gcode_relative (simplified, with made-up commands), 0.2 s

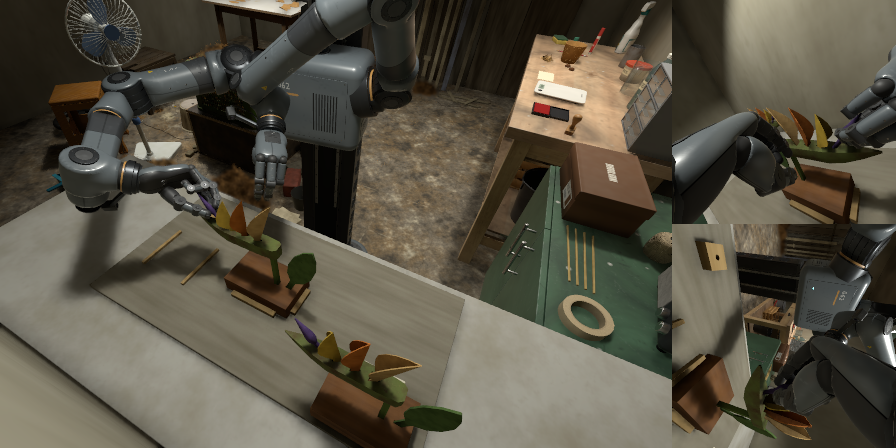R 512 -84 206, 15 86 -50, -98 19 3, 5, tips 16 35 124, 24 55 125, 6 57 124, -14 43 56. L 437 3 217, 49 2 -87, -73 -54 -42, 15, tips 17 -31 123, 25 -62 125, 6 -62 124, -13 -40 67. Base. Camera 935 305 691, -68 -18 -71, -29 96 4

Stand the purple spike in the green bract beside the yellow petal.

T1 G91 G1 X1.0 Y3.9 Z-3.2 A0.0 B0.0 C0.0 S0.0
T2 G91 G1 X0.0 Y0.0 Z0.0 A0.0 B0.0 C0.0 S14.8
